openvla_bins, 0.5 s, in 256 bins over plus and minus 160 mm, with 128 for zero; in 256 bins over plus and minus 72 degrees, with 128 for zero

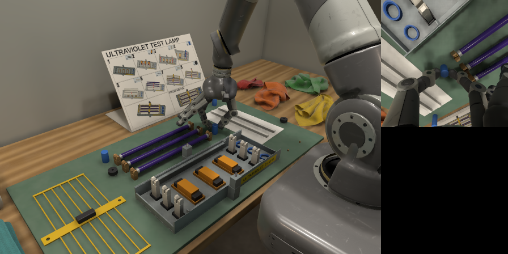R 87 -15 1040, -7 86 50, -100 -3 -8, 17, tips 0 -21 176, 30 125 157, 0 19 179, -30 119 162. Base. Camera 565, 1 -86 -50

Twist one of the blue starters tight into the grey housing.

128 123 125 128 128 128 1 128 147 118 128 118 136 128 101 110 128 117 137 128 128 128
